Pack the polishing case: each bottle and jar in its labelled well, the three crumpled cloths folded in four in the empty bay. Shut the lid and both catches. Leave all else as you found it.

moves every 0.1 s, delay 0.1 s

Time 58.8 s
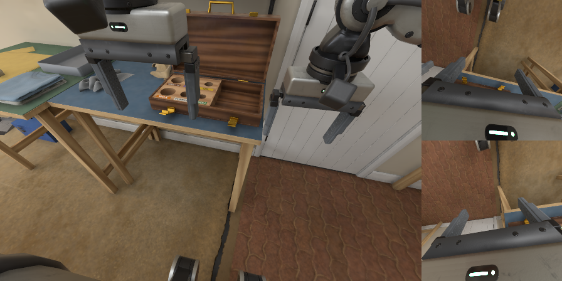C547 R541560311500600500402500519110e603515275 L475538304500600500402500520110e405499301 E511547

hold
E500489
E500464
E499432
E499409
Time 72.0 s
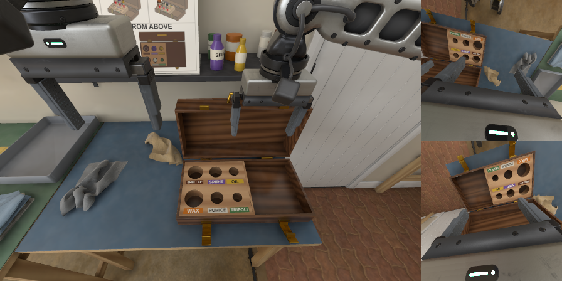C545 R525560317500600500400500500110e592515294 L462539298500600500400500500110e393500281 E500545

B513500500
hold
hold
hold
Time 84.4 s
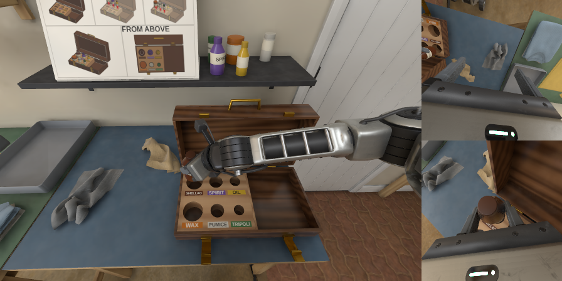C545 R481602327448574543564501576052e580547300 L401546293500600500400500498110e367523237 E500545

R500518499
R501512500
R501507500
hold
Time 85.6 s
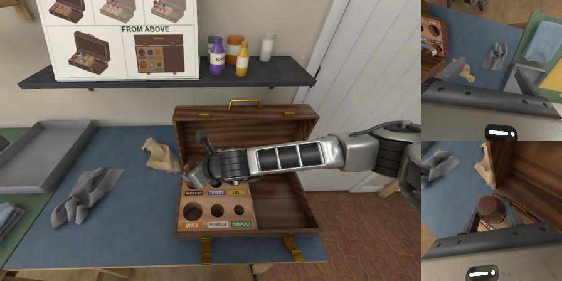C545 R481610327448574543564501576052e579553299 L401546293500600500400500498110e367524237 E500545

R501504499
R500504499e499501500
R500505499e499501500
R500506500e499502500
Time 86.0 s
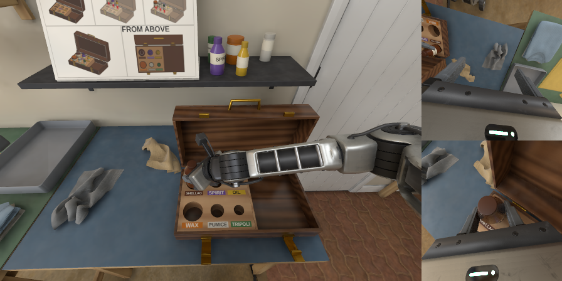C545 R481612326449574543564499577052e579553298 L401546293500600500400500498110e367524237 E500545

R501506500e499503499
R501505500e500502499
R500505500
R500505500
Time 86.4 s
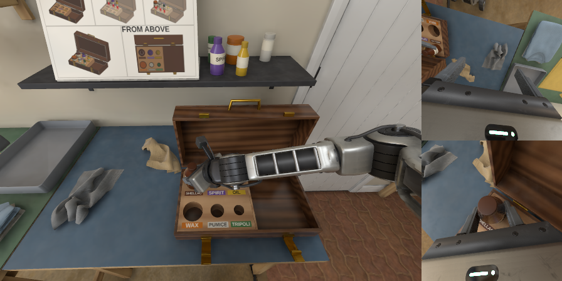C545 R481615326449574543564499577052e579554298 L401546293500600500400500498110e367523237 E500545

R500504500
R500504500
R500505500
R500505500
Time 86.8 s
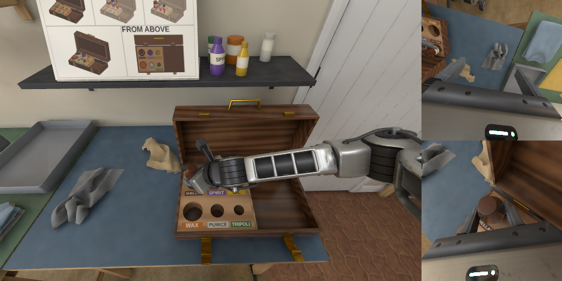C545 R481617327449574543564499577052e578556298 L401546293500600500400500498110e367524237 E500545

R500505500
R500505499
R500505499
R500505500
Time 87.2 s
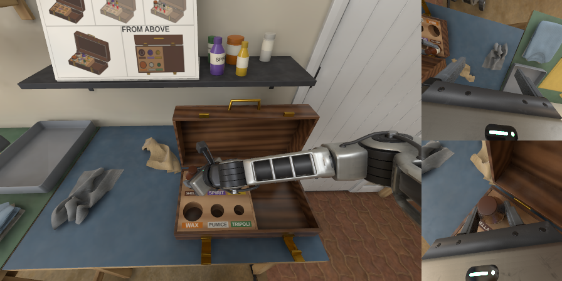C545 R481620327449574543564499577052e578558297 L401546293500600500400500498110e367524237 E500545

R500505500
R500505500
R500505500
R500504500
